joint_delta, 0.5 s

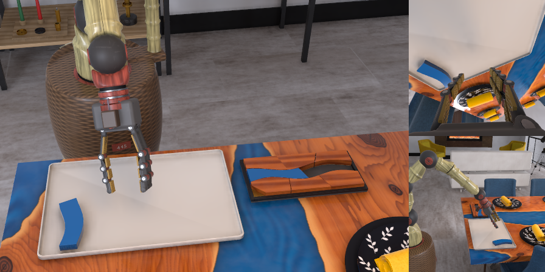R joints 8 -1 36 98 3 16 22, 660 -82 887, 51 -6 -86, 47 85 23, 68. Torso joints 60. Base. Camera 1505 -246 1678, -73 30 -62, 37 93 1

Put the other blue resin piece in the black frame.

R564591443404470700312500 B500500500
